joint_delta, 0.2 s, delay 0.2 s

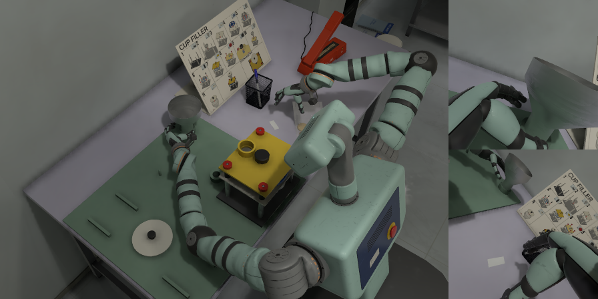R joints 53 119 -43 127 -103 43 -158, 488 -370 861, -1 0 -100, 98 17 -1, 81, tips 13 -10 103, 18 89 104, 3 90 105. L joints 75 17 -40 58 36 -25 100, 756 -85 808, 24 -91 -35, -97 -26 0, 64, tips 13 -1 105, 20 -78 105, 6 -78 105. Torso joints 107. Base. Camera -29 643 1993, 40 -49 -78, -78 -62 -1

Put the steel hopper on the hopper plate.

R500500500500500500501500t500500500i500500500 L537446497404483540483501t500501500i500500500m500500500 B500500500
